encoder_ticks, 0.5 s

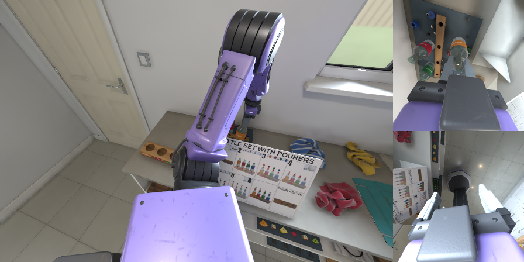R joints 143 19 59 83 103 110 -166, 484 -73 433, 0 0 -100, 0 -100 0, 94. L joints 159 20 -46 103 18 -56 -55, 359 572 232, 0 0 -100, -33 -94 0, 25. Torso joints 825. Base. Head 85 46. Camera 58 81 703, 6 69 -72, 100 -9 0
3670,2265,2724,2989,3224,3304,163,94,3853,2273,1530,3219,2254,1406,1423,25,825,0,0,2048,3014,2569

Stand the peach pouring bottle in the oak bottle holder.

3670,2265,2725,2989,3224,3303,164,94,3870,2095,1274,3352,2482,1306,1350,0,825,0,0,2048,3013,2568
